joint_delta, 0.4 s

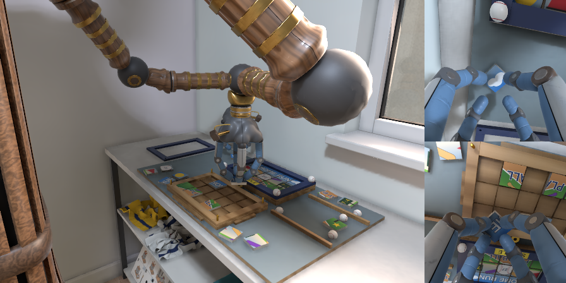R joints 46 49 -109 110 46 -90 15, 502 -71 114, -1 0 -100, 55 83 0, 27, tips 0 -22 179, 25 0 179, 0 24 180, -25 0 179. L joints 28 38 -53 64 29 -89 73, 758 245 65, 0 1 -100, -57 -82 -1, 43, tips 0 32 179, 32 0 179, 0 -31 179, -32 0 179. Torso joints 534. Base. Camera -50 -713 488, 55 78 -31, 82 -58 0

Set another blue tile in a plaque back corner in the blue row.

R464380588453404435835485t500522487i467500479m500466478r533500479 L499500500498500502499501t500499500i500500500m500500500r501500500 T501 B500500500
